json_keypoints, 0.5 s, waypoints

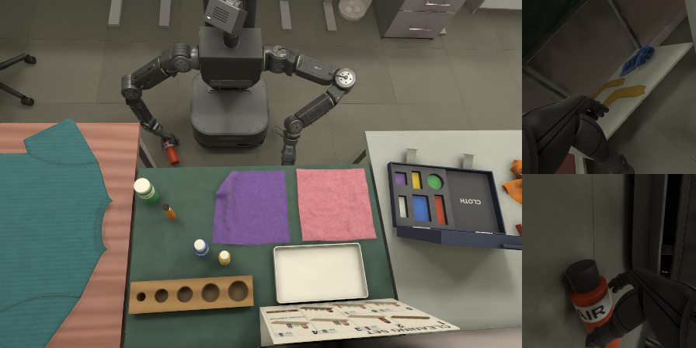R 189 -361 46, 64 6 -76, -34 92 -21, 74, tips 13 -4 105, 20 83 105, 5 83 105, -8 33 56, -18 33 50. L 475 237 435, 10 -1 -100, -99 14 -10, 81, tips 13 10 103, 18 -89 104, 3 -90 105, -11 -90 102, -24 -88 86. Base. Camera 1058 -33 1814, -36 11 -93, 6 99 9
{"right": {"points": [111.9, -368.2, 138.0, 204.9, -404.5, 56.3, 173.1, -317.9, 36.2], "thumb": [12.7, -4.1, 104.7], "index": [19.7, 83.1, 105.4], "middle": [5.2, 82.9, 105.3], "ring": [-8.3, 33.5, 55.7], "little": [-18.1, 32.9, 50.2]}, "left": {"points": [463.5, 238.2, 554.3, 425.4, 244.1, 430.0, 524.5, 229.7, 439.7], "thumb": [12.7, 10.3, 103.3], "index": [17.7, -89.0, 104.3], "middle": [3.3, -89.5, 105.2], "ring": [-10.5, -90.1, 102.1], "little": [-23.7, -87.9, 85.7]}, "base": [0.0, 0.0, 0.000]}

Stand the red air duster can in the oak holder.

{"right": {"points": [113.6, -372.5, 119.2, 206.2, -409.5, 37.4, 175.0, -322.8, 17.2], "thumb": [12.8, -4.0, 104.7], "index": [19.6, 83.0, 105.4], "middle": [5.2, 83.1, 105.3], "ring": [-8.1, 33.5, 55.8], "little": [-17.9, 32.9, 50.5]}, "left": {"points": [463.4, 238.1, 553.9, 425.4, 244.0, 429.7, 524.5, 229.6, 439.4]}, "base": [0.2, 0.3, 0.000]}
